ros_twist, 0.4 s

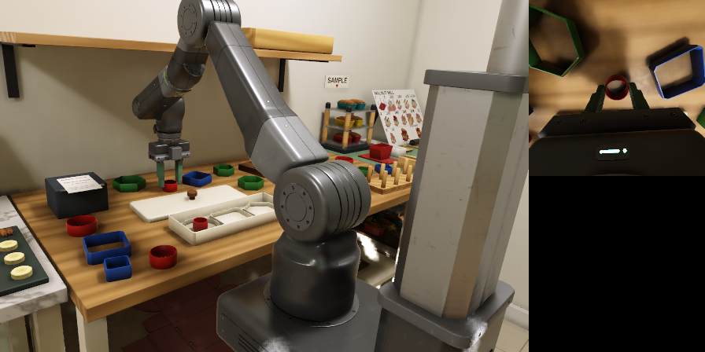R 692 -76 888, 0 0 -100, -1 -100 0, 44. Base. Camera -305 473 1270, 70 -65 -30, -67 -74 6

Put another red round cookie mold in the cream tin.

twist: {linear: {x: -0.018, y: 0.005, z: 0.071}, angular: {x: 0.00, y: 0.01, z: 0.00}}
gripper: {position: 0.039}
cmd_vel: {linear: {x: 0.000, y: 0.000}, angular: {z: 0.000}}
